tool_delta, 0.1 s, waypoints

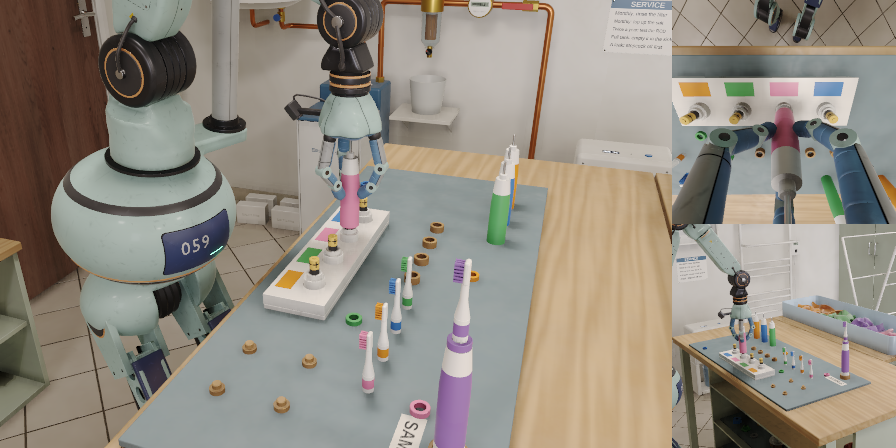R 20 366 890, 0 100 1, 77 0 64, 23, tips 0 -18 146, 17 10 146, -17 10 146. Base. Camera 486, 0 43 90, 100 0 0

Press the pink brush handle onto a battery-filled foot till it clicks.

R500500506501500500486t500520489i473484482m528485482 B500501500
